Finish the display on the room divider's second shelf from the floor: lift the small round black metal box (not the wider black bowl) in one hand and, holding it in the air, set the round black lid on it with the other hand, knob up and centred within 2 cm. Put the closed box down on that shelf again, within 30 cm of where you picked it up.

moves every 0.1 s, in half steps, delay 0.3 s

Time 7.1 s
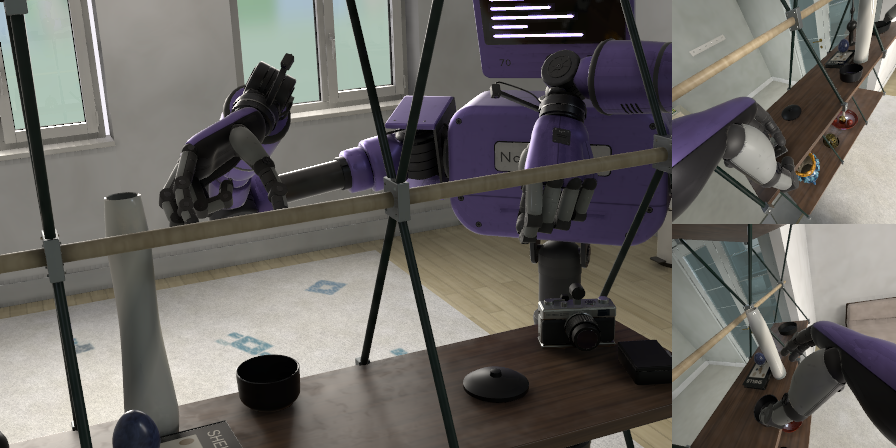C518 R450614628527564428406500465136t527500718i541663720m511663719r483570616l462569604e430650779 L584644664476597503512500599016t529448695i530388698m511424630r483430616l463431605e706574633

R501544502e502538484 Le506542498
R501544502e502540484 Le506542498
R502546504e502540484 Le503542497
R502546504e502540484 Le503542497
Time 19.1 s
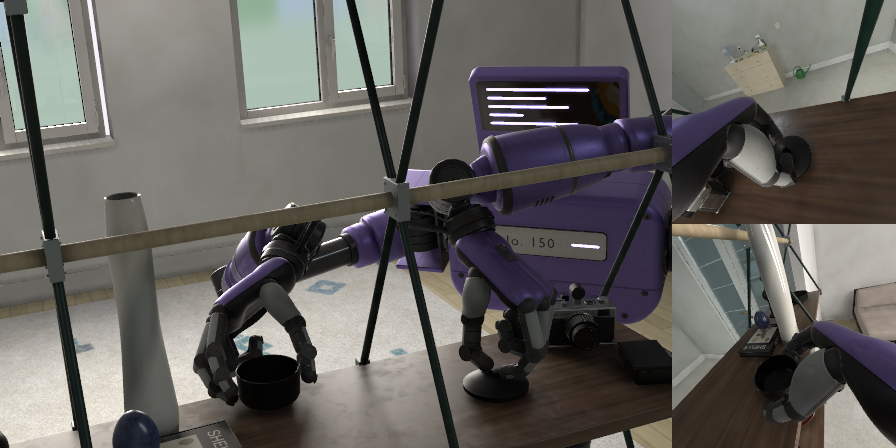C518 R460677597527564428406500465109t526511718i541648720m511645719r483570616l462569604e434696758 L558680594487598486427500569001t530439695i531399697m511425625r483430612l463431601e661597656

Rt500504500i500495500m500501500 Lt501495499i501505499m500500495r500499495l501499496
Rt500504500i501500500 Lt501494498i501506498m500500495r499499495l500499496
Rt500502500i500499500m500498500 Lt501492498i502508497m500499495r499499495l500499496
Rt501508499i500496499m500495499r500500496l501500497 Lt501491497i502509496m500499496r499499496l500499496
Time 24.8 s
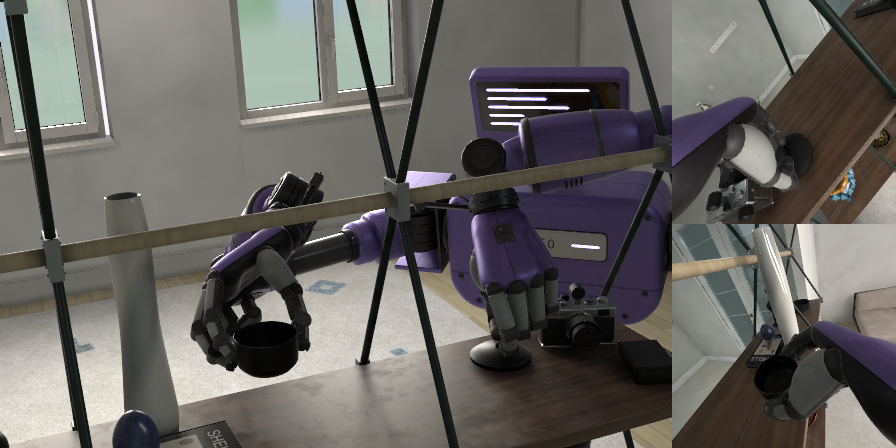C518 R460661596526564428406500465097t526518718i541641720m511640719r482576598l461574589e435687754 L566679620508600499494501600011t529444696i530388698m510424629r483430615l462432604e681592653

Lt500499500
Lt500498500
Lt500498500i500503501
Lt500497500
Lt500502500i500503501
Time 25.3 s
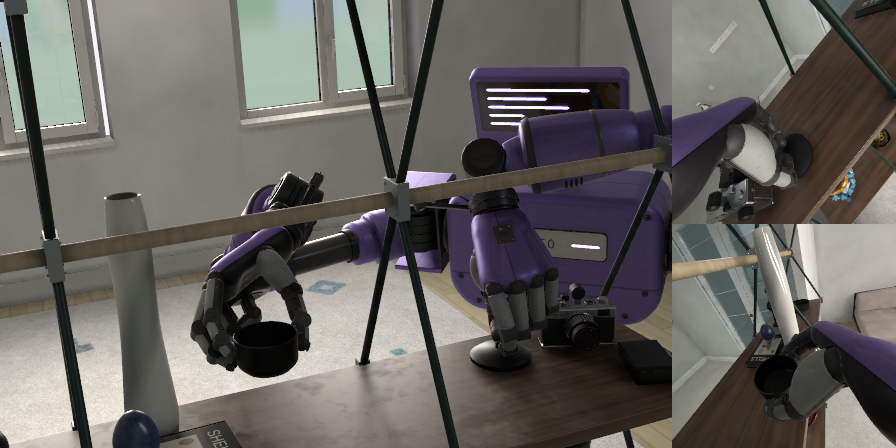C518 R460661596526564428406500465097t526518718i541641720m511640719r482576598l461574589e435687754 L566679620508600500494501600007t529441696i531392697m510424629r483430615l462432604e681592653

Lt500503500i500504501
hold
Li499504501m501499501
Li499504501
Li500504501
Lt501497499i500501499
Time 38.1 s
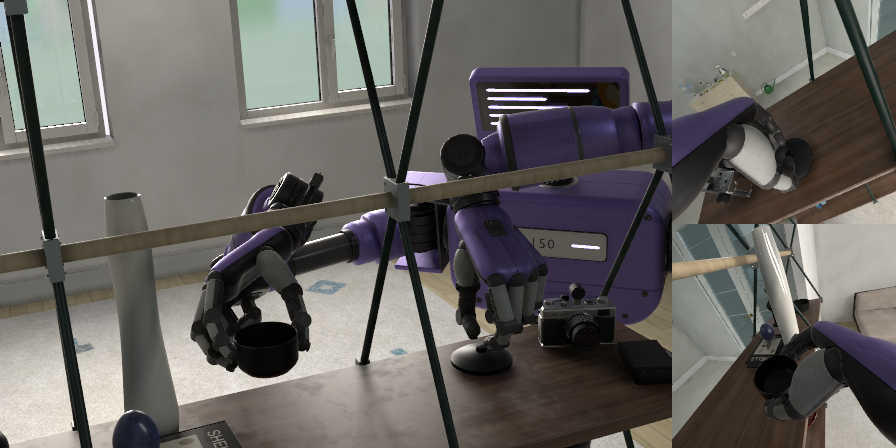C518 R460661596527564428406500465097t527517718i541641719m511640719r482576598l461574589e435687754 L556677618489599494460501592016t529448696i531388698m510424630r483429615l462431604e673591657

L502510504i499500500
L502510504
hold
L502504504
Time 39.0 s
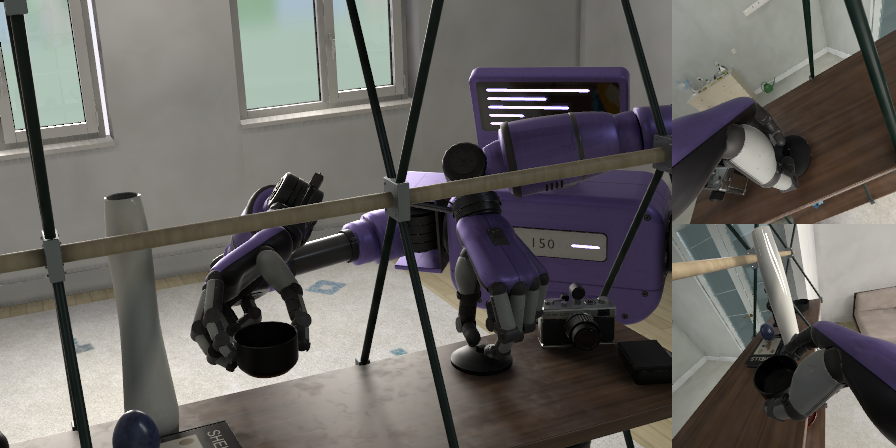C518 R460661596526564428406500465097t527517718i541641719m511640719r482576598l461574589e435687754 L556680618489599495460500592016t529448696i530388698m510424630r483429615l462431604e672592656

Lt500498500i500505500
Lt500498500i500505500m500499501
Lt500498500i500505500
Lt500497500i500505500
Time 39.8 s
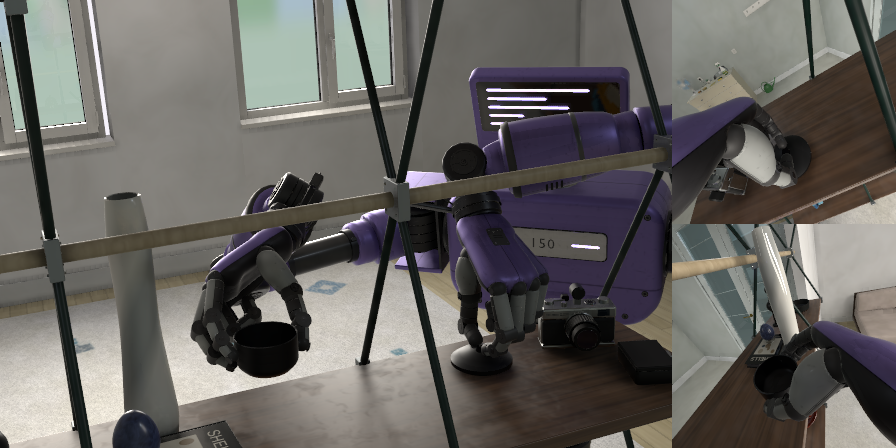C518 R460661596526564428406500465097t527517718i541641719m511640719r482576598l461574589e435687754 L556680618489599495460500592004t529441696i531397698m511424630r483429615l462431604e672592656

Lt501490496i502511495
Lm500500494r500500495l501499496
Lt501489497i502510496m500500494r500499495l501499496
Lt501490497i501509497m500500495r500499495l501499496
Lt500494498i500506498m500500495r500499495l501499496
L501502502m500500495r499499495l500499496
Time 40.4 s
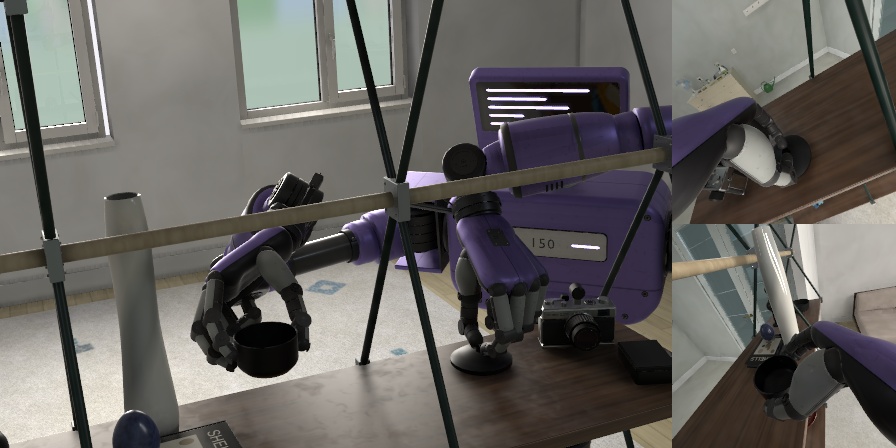C518 R460661596526564428406500465097t527517718i541641719m511640719r482576598l461574589e435687754 L556680618489599495460500592002t530439695i531399697m511424622r483429609l463430599e672592656

Lt501493497i501507497m500500495r499499495l500499496
Lt501491497i501508497m500499495r499499495l500499496
Lt501490497i501510496r500498497l500499497
Li502510496m500498497r500498498
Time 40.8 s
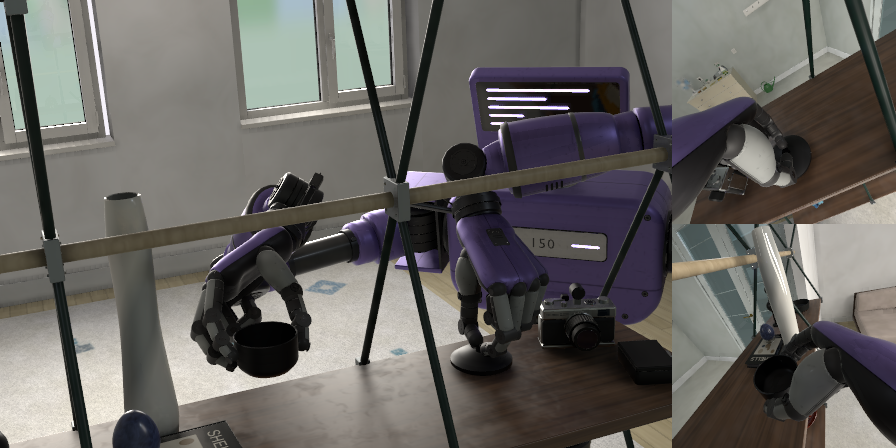C518 R460661596526564428406500465097t527517718i541641719m511640719r482576598l461574589e435687754 L556680618489599495460500592002t529440695i531399697m511424615r483428603l462428593e672592656

Lr499497499
Lr499498499
hold
hold
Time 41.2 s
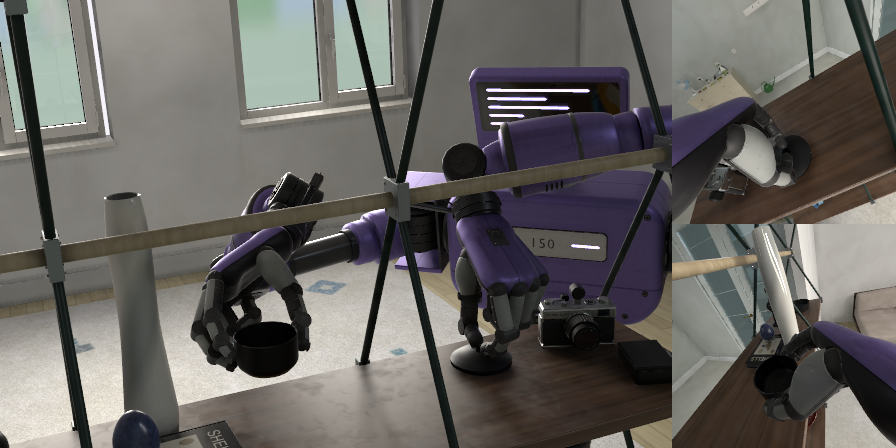C518 R460661596526564428406500465097t527517718i541641719m511640719r482576598l461574589e435687754 L556680618489599495460500592003t529439695i531399697m511421610r482425598l461427589e672592656

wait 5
L502494504
L502484504
L500472504t501491497i501508497r500499499
L500464506t502493497i501506497
L500460506i501507497e485500506
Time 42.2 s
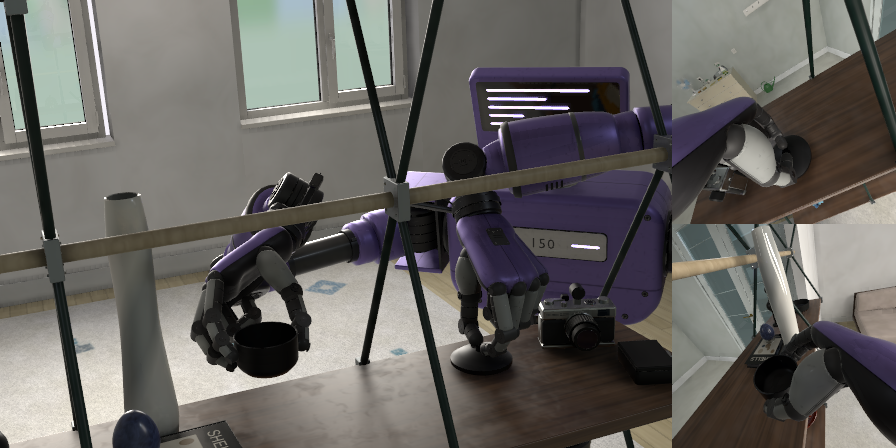C518 R460662596526564428406500465097t527517718i541641719m511640719r482576598l461574589e435687754 L556679618489599495460500592003t529439695i531399697m511421610r482425598l461427589e672592657

L500462506t502491497i502508496
L500474506t501490497i502510496
L502490504i502510495
Lt501488496i501511495
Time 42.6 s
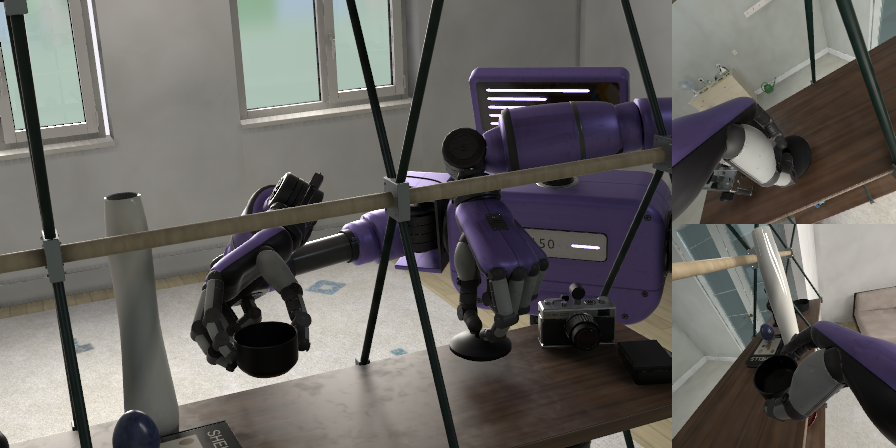C518 R460661596526564428406500465097t527517718i541641719m511640719r482576598l461574589e435687754 L556671618489599495460500592003t530439695i531399697m511421610r482425598l461427589e672589659

hold
R502498506
R510494520500496500500 L503492507
R519492535500494500500 L502484510
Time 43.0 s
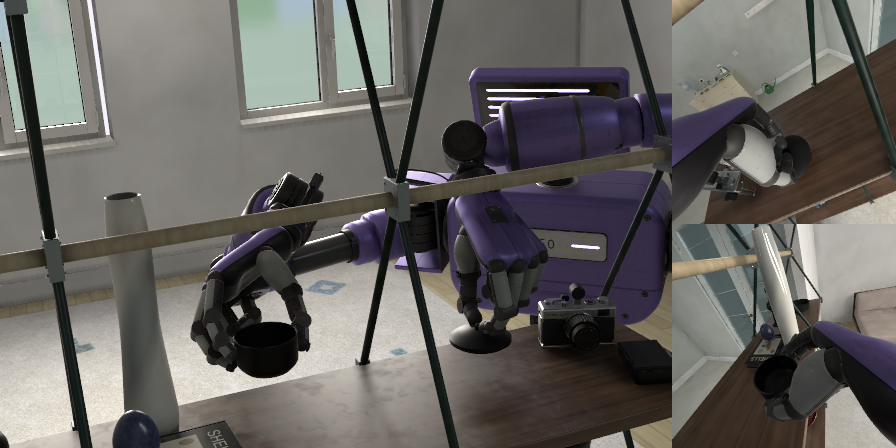C518 R460662596526564428406500465097t527517718i541641719m511640719r482576598l461574589e435687754 L556670618489599495460500592003t529439695i531399697m511421610r482425598l461427589e673589660

R526490552500490500500 L503478512500502500500
R531490563500486500500 L503474512
R535490574502480499500 L503468512
R540488581502478499500 L502462514
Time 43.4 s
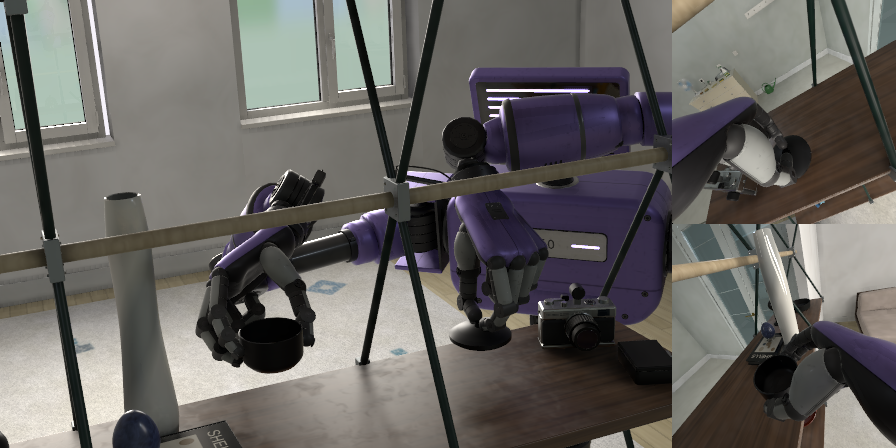C518 R464660602529564429408499462097t527517718i541641719m511640719r482576598l461574589e433688758 L556667620489599495461500592003t529439695i531399697m511421610r482425598l461427589e673588660

R544486584502478499500 L503458518500502500500
R548488584502476499500 L504458520
R551492581504476498500 L504458516
R554492577504476498500 L502458514500502500500
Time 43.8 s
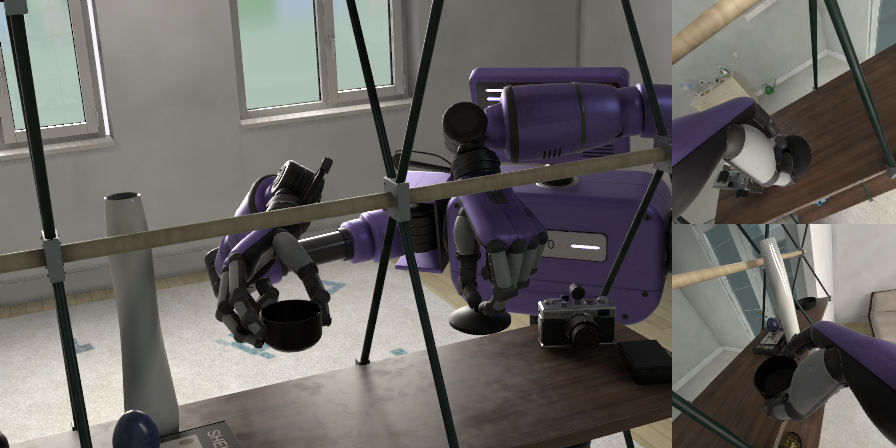C518 R472658618538563432413498450097t527517718i541641719m511640719r482576598l461574589e428689771 L556659622489599495462500592003t529439695i531399697m511421610r482425598l461427589e674586663

R560496570504476498500 L502460516
R568500565504476498500 L504462516e485500506
R576506557504476498500 L504470514498502501500e486502504
R580508547504476498500 L502478510e485506500
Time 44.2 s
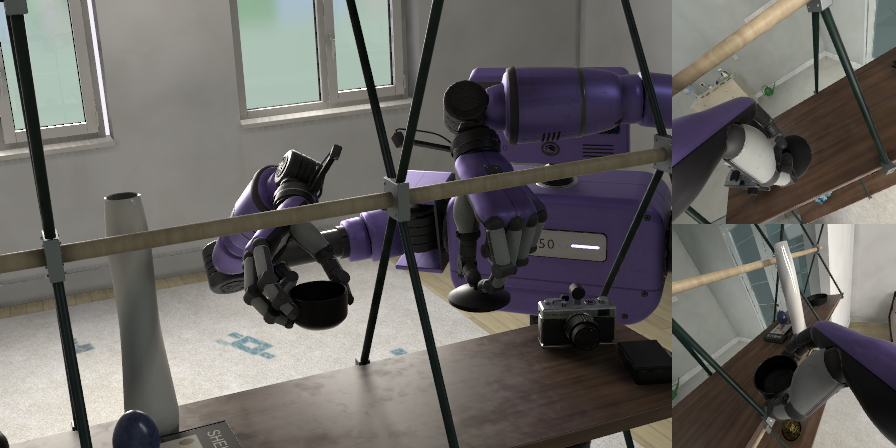C518 R485657635547564439422498438097t527517718i541641719m511640719r482576598l461574589e425689782 L556650625489599496463500593003t529439695i531399697m511421610r482425598l461427589e674584666

R586516529504476498500 L502482510
R590518514502476499500 L501482508
R593518504502476499500t501520499 L500488506
R594514496502476499500
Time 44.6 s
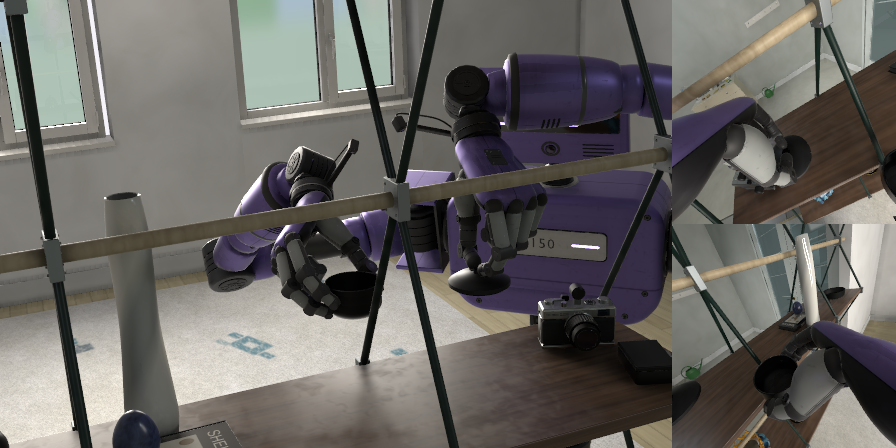C518 R502659644556564447432499427097t527517718i541641719m511640719r482576598l461574589e425691784 L557645627489599495463501593003t529439695i531399697m511421610r482425598l461427589e675582669

R593508485501476497500
R593504474501478497500
R589498465499478498500
R585492460499480498500
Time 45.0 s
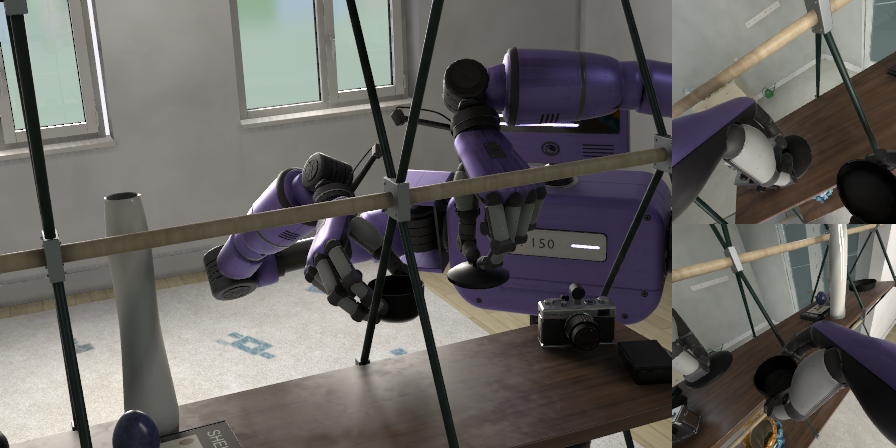C518 R522663644564565458445499416097t526517718i541641719m511640719r482576598l461574589e428693773 L556643627489599495463501593003t529439695i531399697m511421610r482425598l461427589e674581669

R579488456499482498500
R575484456497484499500
R563486463497488499500 L503500503
R551488472497494497500
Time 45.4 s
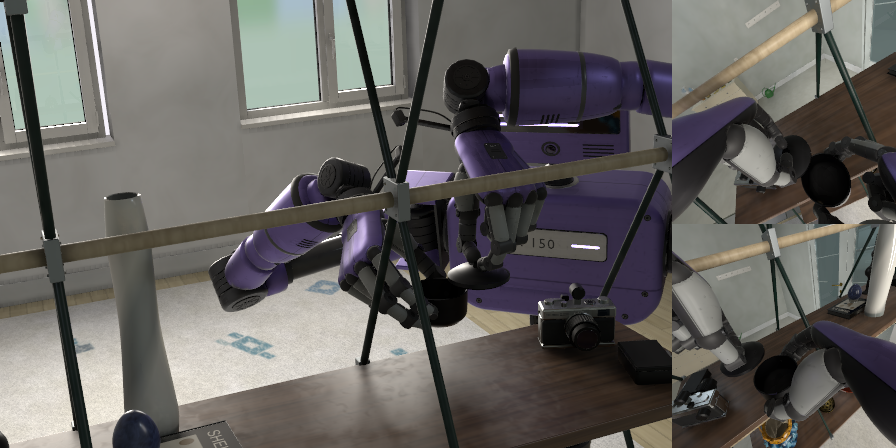C518 R540662636569565469459501409097t526517718i541641719m511640719r482576598l461574589e435692755 L556643627489599495463501593003t529439695i531399697m511421610r482425598l461427589e674581669

R537490480
R526494485495502498500
R515496494 L500508504
L502514504
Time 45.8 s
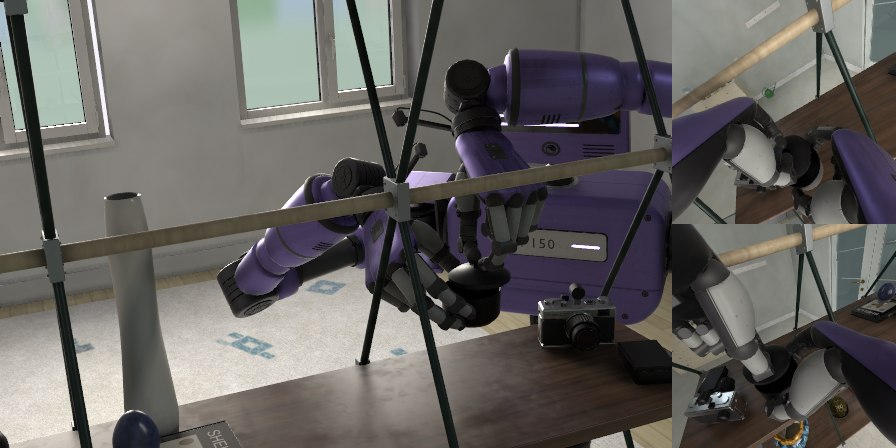C518 R552660629572565475466501406097t526517718i541641719m511640719r482576598l461574589e441690744 L557643627489599495463501593003t529439695i531399697m511421610r482425598l461427589e675581669

L502512504
hold
hold
R503498501
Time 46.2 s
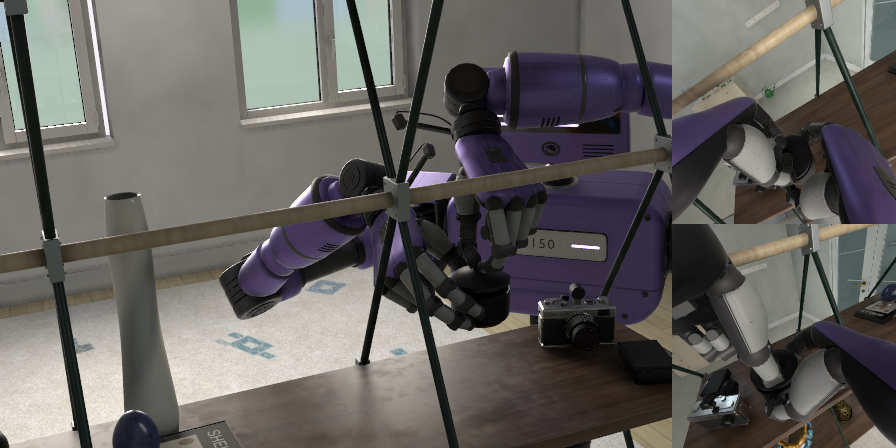C518 R553659627572564473465500406097t526517718i541641719m511640719r482576598l461574589e442690743 L557645627489599495463501593003t529439695i531399697m511421610r482425598l461427589e675582668

hold
L502504504
L502508504
L502512504
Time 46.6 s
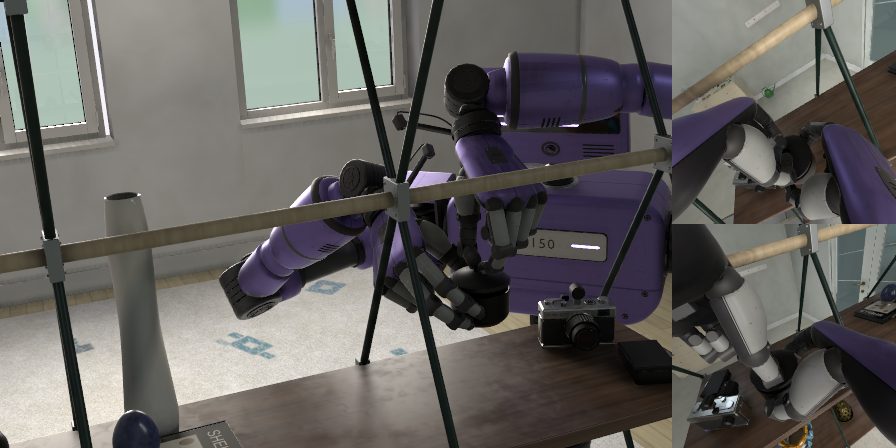C518 R553659627572564473465500406097t526517718i541641719m511640719r482576598l461574589e442691743 L557645627489599495463501593003t529439695i531399697m511421610r482425598l461427589e675582668

Rt503520499i499490499 L502512504
L502510504
L502508504
L502506504
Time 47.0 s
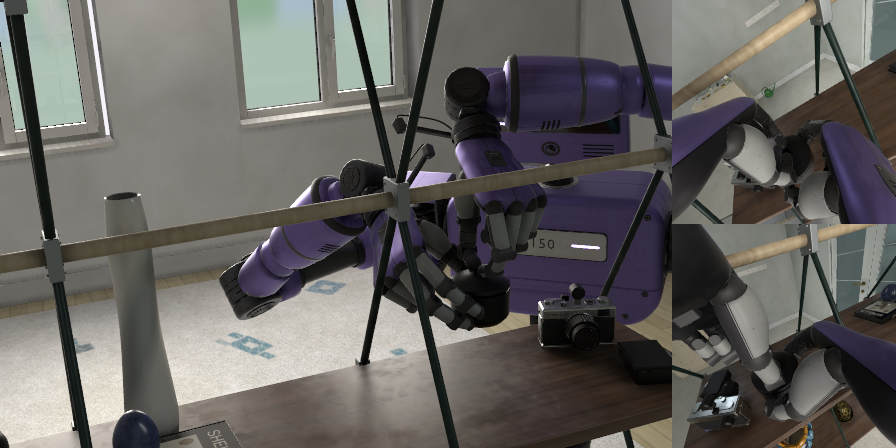C518 R553659627572564473465500406097t526517718i541641719m511640719r482576598l461574589e442691743 L557647627489599495463501593003t529439695i531399697m511421610r482425598l461427589e675582668

hold
hold
hold
Lt501494498i501506498
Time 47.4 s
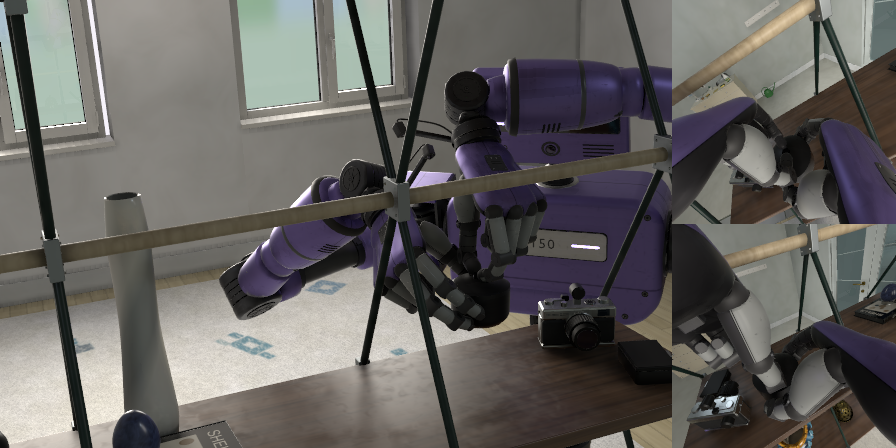C518 R553660627572564473465500406097t526517718i541641719m511640719r482576598l461574589e442691743 L557648627489599495463501593003t529439695i531399697m511421610r482425598l461427589e675582667

L502500504t500499500i500501500l500500501
Lt500502500i500499500l500500501
L502500504t500503500i500497500l501500500
Lt500504500i499496500l501500500
Lt500508502i499491500m500501505r500501503l501501503
Lt501505500i499491500m500502512r500501506l502505505
Lt500504501i499493500m500503513r500502506l502504506
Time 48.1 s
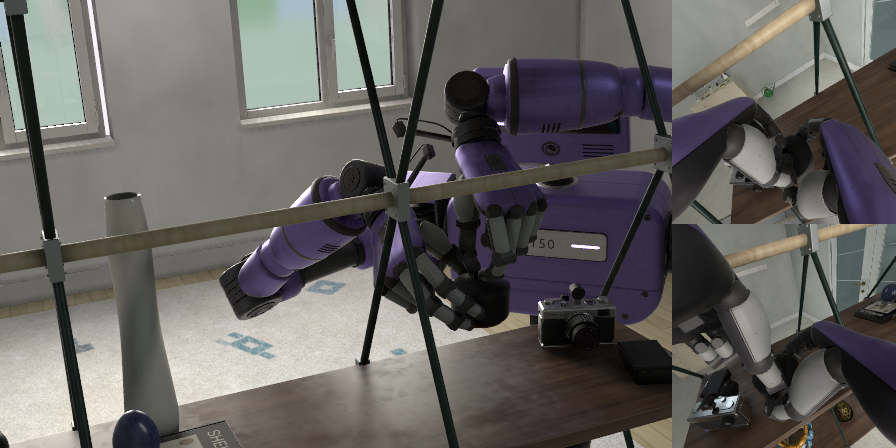C518 R553659627572564473465500406097t526517718i541641719m511640719r482576598l461574589e442691743 L557648627489599495463501593008t529443696i531396698m511421610r482425598l461427589e675582667

Lt500502500i500499500m499500511r500503511l502503506
Lt500501499m499500507l501500509
L502498504t500501499r500502508l500499506
L502482504t500499499m500500503r500500504l501500503
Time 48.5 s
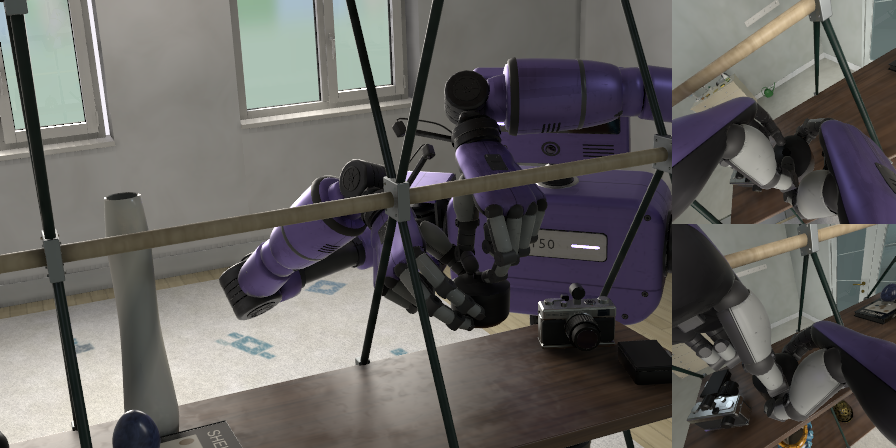C518 R553660627572564473465500406097t526517718i541640719m511640719r482576598l461574589e442691743 L557648627489599495463501593016t529448696i529387698m511424624r483428607l463432597e675582667

L505462507501500502500t500499500r500500502l501500502
L517454519496500512500r500500501
R500498506 L530458535491500525500l500500501e566484496
R493494509 L544470549487502531500
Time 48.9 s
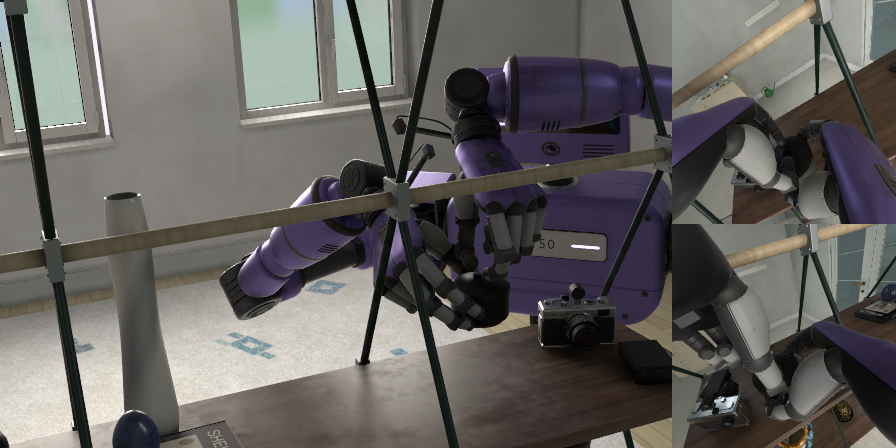C518 R553659627572564473465500406097t526517718i541641719m511640719r482576598l461574589e442691743 L557644627489599495463500593016t529448695i530387698m511424629r483429615l463432603e675582668

R484488513e499508503 L551478555488500533500
R468484518e495508509 L550488557490500532500m500500501
R458484520 L547494556491500530500e582512472
R449480523 L549496555492500527500e567528459
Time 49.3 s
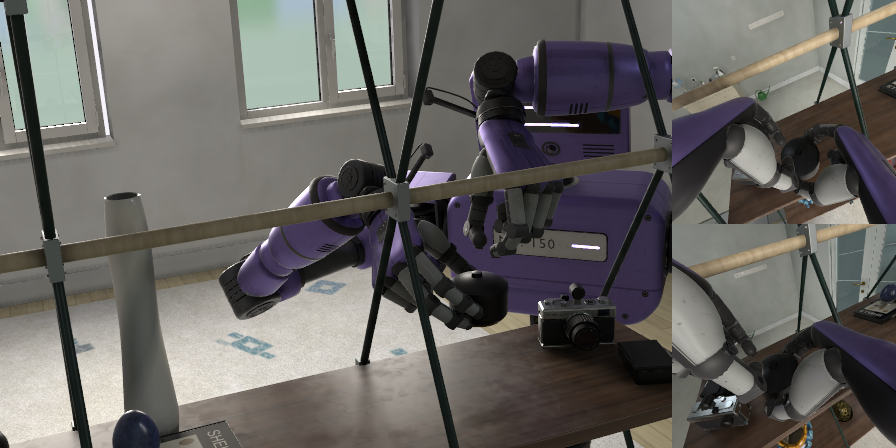C518 R552658628572564473465499406097t526517718i541641719m511640719r482576598l461574589e441691744 L563637635467594486464501593016t529448695i530387698m511424629r483429615l463432604e696576670

R438474528 L548498553493500525500e558528463
R429472532 L539500547496500521500e542530461
R419468534t504520499i499490499 L529500538498500516500e522534454
R414472532 L516502522e501530461
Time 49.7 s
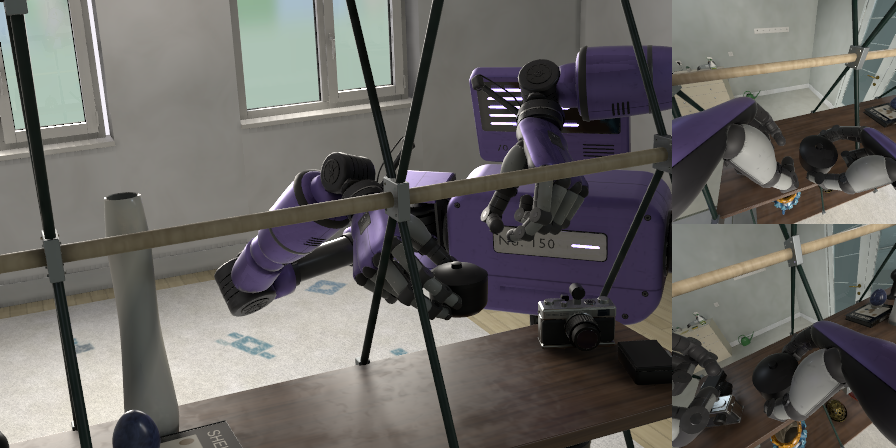C518 R541655633572564473465499406097t526517718i541641719m511640719r482576598l461574589e437691751 L572635645446581478464501593016t529448695i530388698m511425630r483429615l463432604e715577668

R411476524 L503504507504500498500e488520472
R407478517
R407482511
R408488502
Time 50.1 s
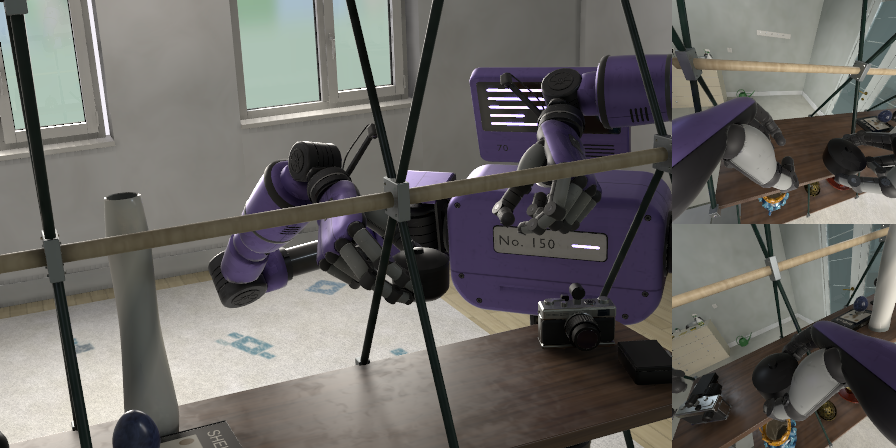C518 R523649639572564472465499406097t527517718i541641719m511640719r482576598l461574589e431690762 L576635650439575476464500593016t529448695i530388698m511425630r483429615l463432604e720580664

R410496492
R409506480
R414512471
R420518460 L502500504
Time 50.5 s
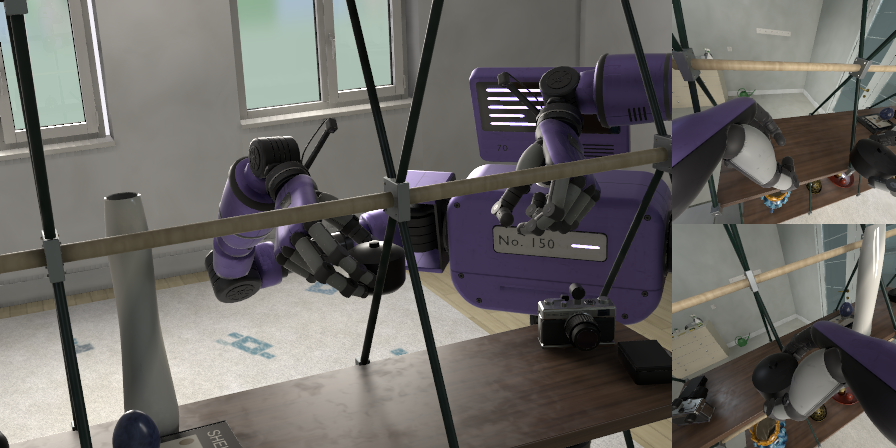C518 R503646639572564473466500406097t527517718i541641719m511640719r482576598l461574589e429690769 L575635650440576477464500593016t529448695i530388698m511425630r483429615l463432604e720581664

R431522449
R445528436500504500500t501520499
R456532427
R471534421
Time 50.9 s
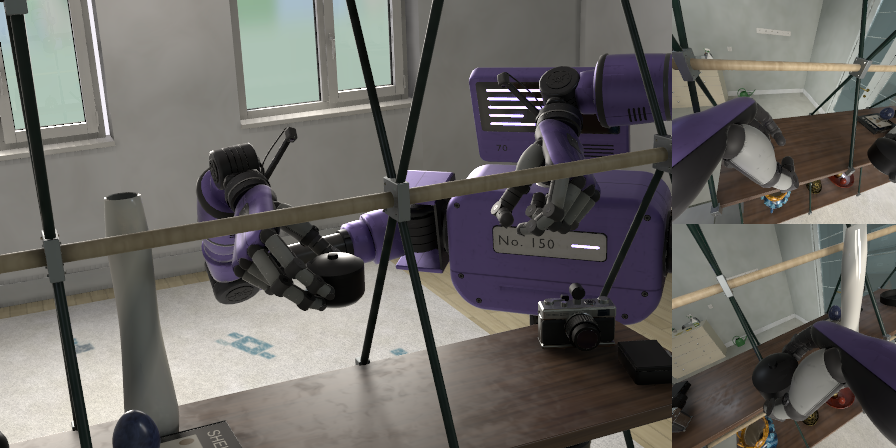C518 R485650630573564475467500406097t527517718i541641719m511640719r482576598l461574589e429691768 L575635650440576477464500593016t529448695i530388698m511425630r483429615l463432604e720580664

R484538420
R493542421
R494546424
R495548437
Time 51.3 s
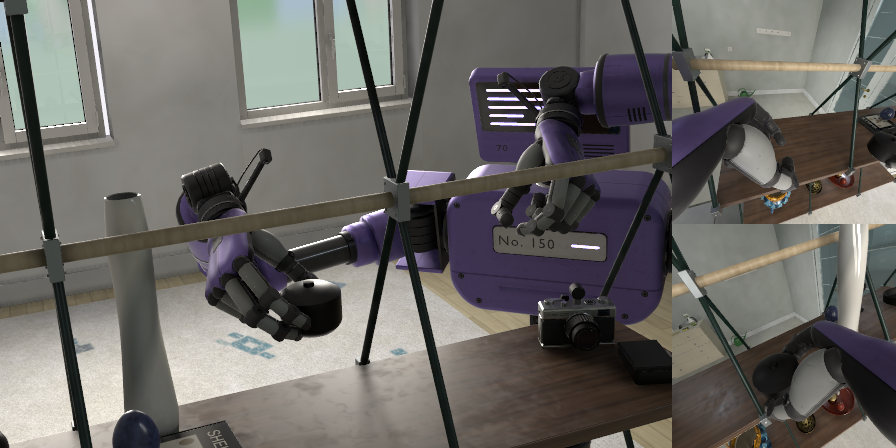C518 R477658614573564476468502405097t526517718i541641719m511640719r482576598l461574589e434692758 L575635650440576477463500593016t529448695i530388698m511425630r483429615l463432604e719580664

R498550453
R500544474
R502540490
R504528498
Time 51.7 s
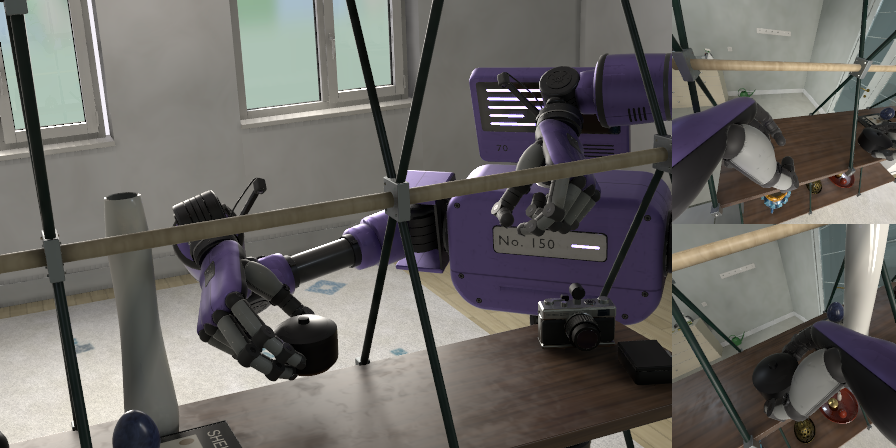C518 R475668600573564476467502406097t526517718i541641719m511640719r482576598l461574589e438694750 L575635650440577477464500593016t529448695i530388698m511425630r483429615l463432604e719580664

R503522503
R502514504
R502514504
hold
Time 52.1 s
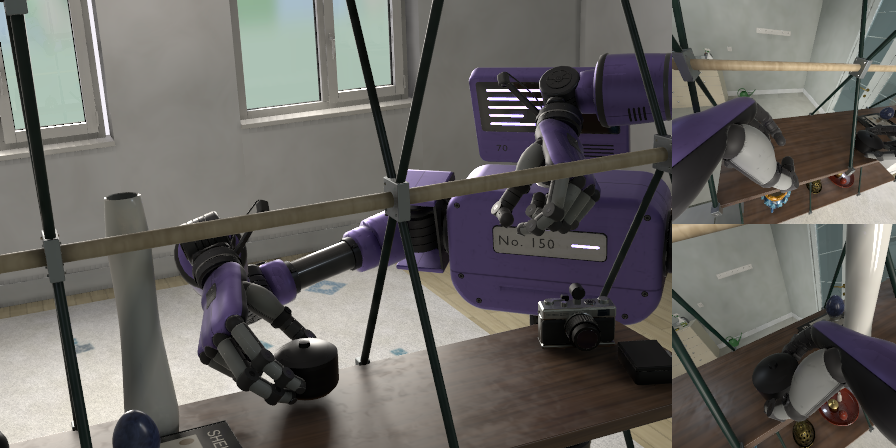C518 R475675598572564473465500406097t526517718i541641719m511640719r482576598l461574589e437699752 L575635650440577477464500593016t529448695i530388698m511425630r483429615l463432604e720581664

hold
R503500501
hold
R503502503t502515500i499493500m500494499
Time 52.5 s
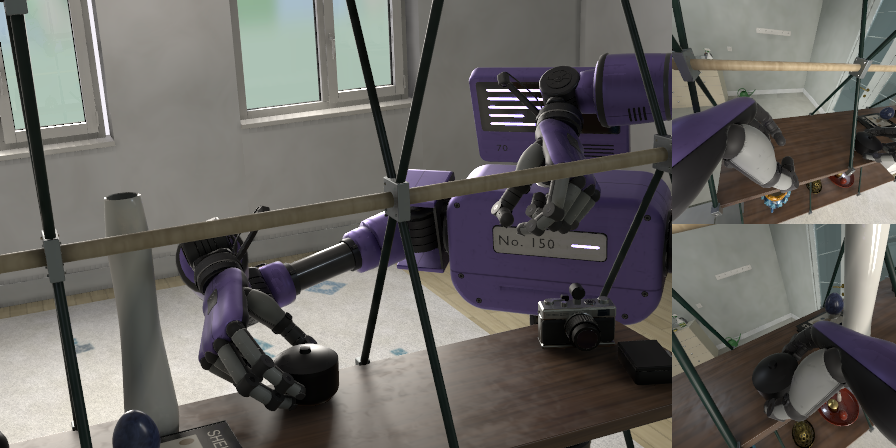C518 R475677598572564473465500406097t526517718i541641719m511640719r482576598l461574589e437700753 L575635650440577477464500593016t529448695i530388698m511425630r483429615l463432604e720580664

Rt501505500i500498500m500498500
Rt500499500i500501500m500501500
Rt500498500i500502500m500502500
Rt500497500i500503500m500503500
Rt500496500i500504500m500504500
Rt500490500i500512500m500514500r500496505l501496504
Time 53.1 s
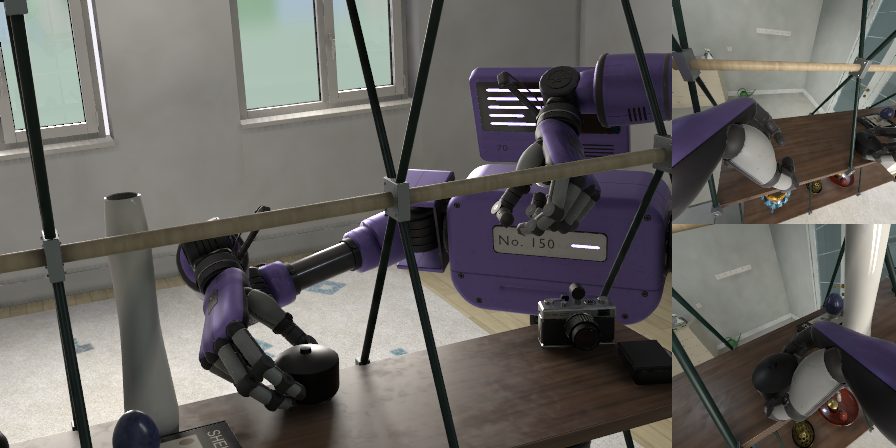C518 R475677598572564473465500406101t526515718i541643720m511642719r482576598l461574589e437700753 L575635650440577477464500593016t529448695i530388698m511425630r483429615l463432604e720581664

Rt500489500i500515500m500516500r500498505l501498505
Rt500493500r500497511l501497509
Rr500498509l501499505
Rr500500506
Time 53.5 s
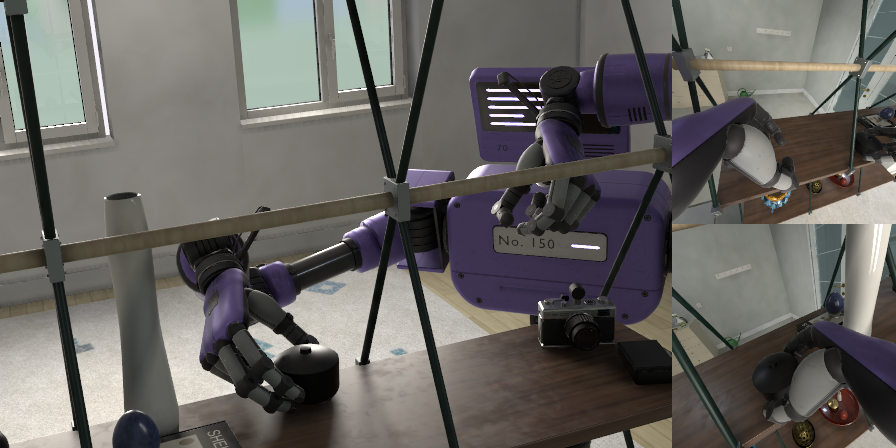C518 R476677598572564473465500406124t526506718i541655720m511656719r483573602l461571593e437700753 L575635650440577477464500593016t529448695i530388698m511425630r483429615l463432604e720581664

Rr500500504l501500503
Rr500500504
Rl501500503
Rr500499502l500500503
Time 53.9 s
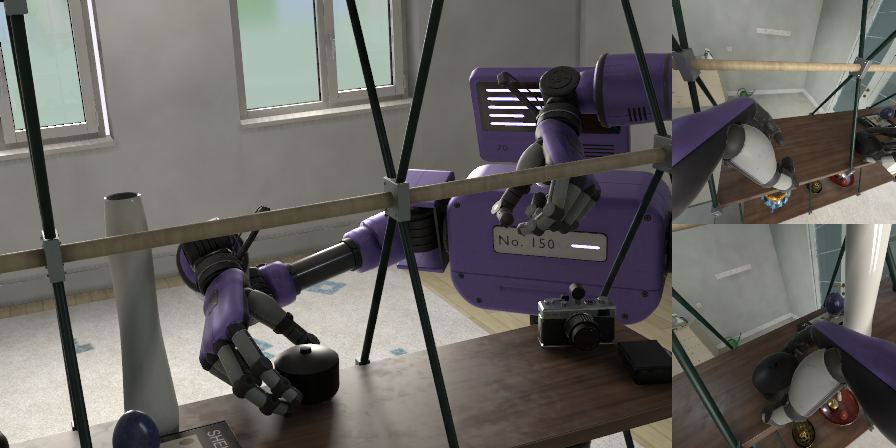C518 R476677598572564473465500406130t526503718i541660720m511660719r483572612l462569599e437700753 L575635650440577477464500593016t529448695i530388698m511425630r483429615l463432604e720581664

hold
Rl501499502
R500498504
hold
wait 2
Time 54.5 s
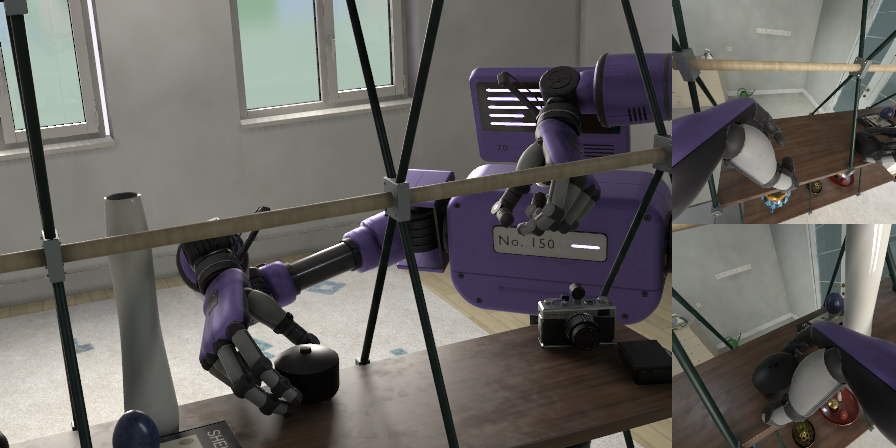C518 R476677598572564473465500406130t526503718i541660720m511660719r483570615l463569604e437700753 L575635650440577477464500593016t529448695i530388698m511425630r483429615l463432604e720581664

hold
R489486509
R471470514
R453450522
R444440526501500502500
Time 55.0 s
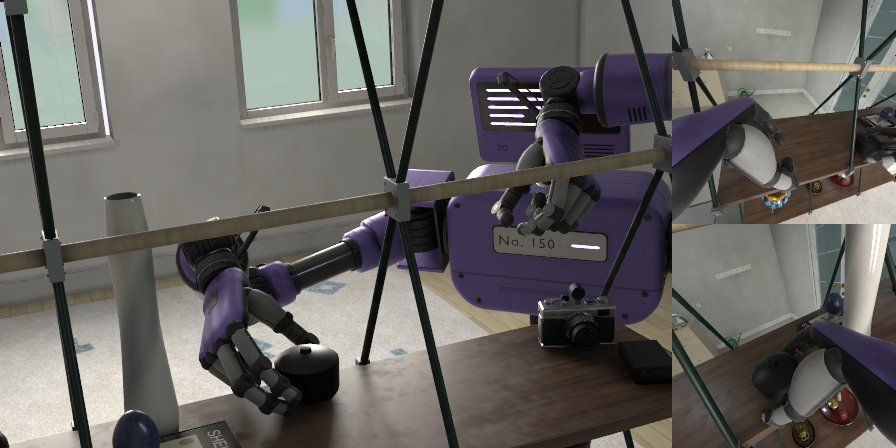C518 R475677598572564473465500406130t526503718i541660720m511660719r483570616l463568604e437700753 L575635650440577477464500593016t529448695i530388698m511425630r483429615l463432604e720581664

R437426524
R436420523
R444416521
R453416517
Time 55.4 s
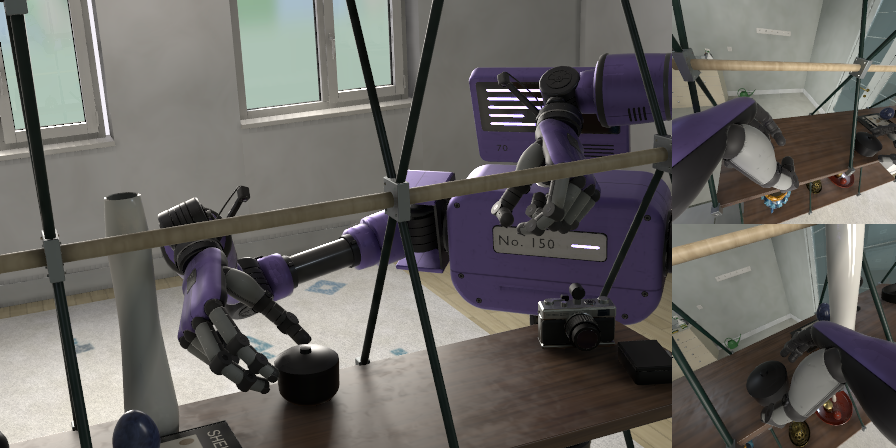C518 R463664603572564474465501406130t526503718i541660720m511660719r483570616l463568604e436691753 L575635650440577477464500593016t529448695i530388698m511425630r483429615l463432604e719580664

R466428512
R478446509
R489472505
hold
